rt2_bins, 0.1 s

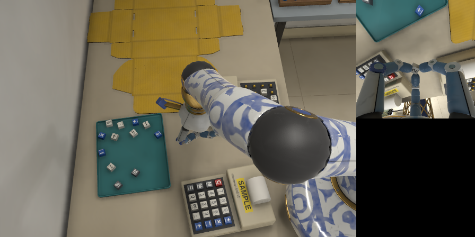R 424 -174 102, 2 0 -100, -76 -65 -2, 17, tips 0 -16 132, 14 8 133, -14 8 133. Base. Camera 453 251 974, 2 -48 -88, -100 4 -4

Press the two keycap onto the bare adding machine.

0 109 116 130 127 128 114 251 128 128 128 128 128 128 128 128 128 128 128 128
